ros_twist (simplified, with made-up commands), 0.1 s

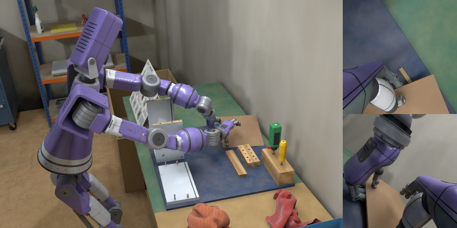R 724 13 903, 52 34 -79, 54 58 61, 96, tips 15 -14 121, 21 106 124, 4 106 125, -12 107 122. L 718 117 892, 88 12 -46, 48 -16 86, 0, tips 16 -46 122, 24 -58 125, 5 -59 125, -12 -61 121. Base. Camera 154 -1611 1999, 14 86 -49, 98 -20 -6

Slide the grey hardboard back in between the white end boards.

right_twist: {linear: {x: 0.004, y: 0.001, z: 0.098}, angular: {x: 0.00, y: 0.00, z: 0.00}}
right_gripper: {position: 0.096}
right_thumb: {thumb_x: 0.000, thumb_y: 0.000, thumb_z: 0.000}
right_index: {index_x: 0.000, index_y: 0.000, index_z: 0.000}
right_middle: {middle_x: 0.000, middle_y: 0.000, middle_z: 0.000}
right_ring: {ring_x: 0.000, ring_y: 0.000, ring_z: 0.000}
left_twist: {linear: {x: -0.066, y: 0.016, z: 0.088}, angular: {x: 0.03, y: 0.03, z: -0.10}}
left_gripper: {position: 0.000}
left_thumb: {thumb_x: 0.012, thumb_y: -0.043, thumb_z: -0.041}
left_index: {index_x: -0.008, index_y: 0.044, index_z: -0.035}
left_middle: {middle_x: 0.006, middle_y: 0.029, middle_z: -0.013}
left_ring: {ring_x: -0.005, ring_y: 0.023, ring_z: -0.005}
cmd_vel: {linear: {x: 0.000, y: 0.000}, angular: {z: 0.00}}
